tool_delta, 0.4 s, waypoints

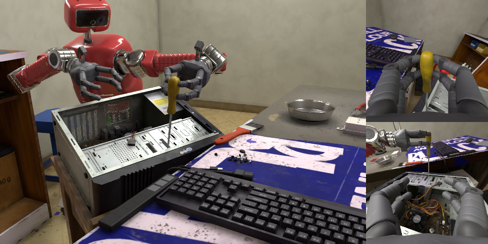R -240 237 1017, 76 31 -57, -63 13 -77, 70, tips 18 -43 146, 18 43 147, -18 43 147, -18 -43 147. L -26 196 826, -47 17 -87, -87 -21 44, 20, tips 18 17 145, 18 -18 145, -18 -17 146, -18 17 146. Camera 1104, -1 33 94, 100 2 0

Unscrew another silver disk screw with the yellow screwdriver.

R500500500500500500501t500499501i500500500m500500500r500500500 L495499500515499500485t500474487i501537479m501538478r501463479
